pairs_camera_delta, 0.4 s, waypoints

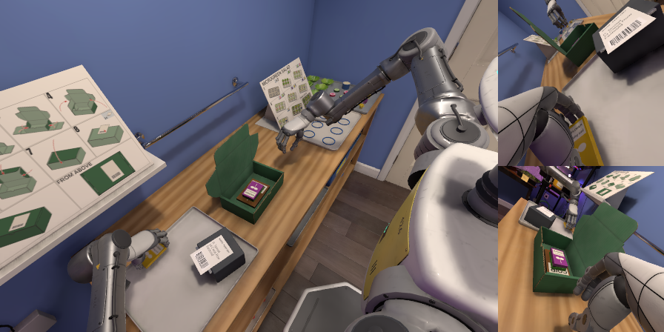R 171 -75 989, -14 77 62, -91 14 -38, 27, tips 15 29 134, 25 72 136, 7 73 135, -11 72 131. L -320 297 759, -8 61 78, -56 62 -54, 79, tips 11 -2 134, 25 -97 135, 7 -98 136, -11 -95 131. Base. Camera 762, -5 -72 -69

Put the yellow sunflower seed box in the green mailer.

R: position x=+0 y=+0 z=+0 rotation rx=+0.0 ry=+0.0 rz=+0.1 grip=-1 thumb thumb_x=+0 thumb_y=+0 thumb_z=+0 index index_x=+1 index_y=+0 index_z=+0 middle middle_x=+0 middle_y=+1 middle_z=+0 ring ring_x=+0 ring_y=+0 ring_z=+0 | L: position x=+13 y=-17 z=-32 rotation rx=+0.9 ry=-0.6 rz=+0.5 grip=-14 thumb thumb_x=+0 thumb_y=-18 thumb_z=+0 index index_x=+0 index_y=+10 index_z=+0 middle middle_x=+0 middle_y=+6 middle_z=-1 ring ring_x=+0 ring_y=+3 ring_z=+0 | base forward=+0 left=+0 turn_left=+0.0
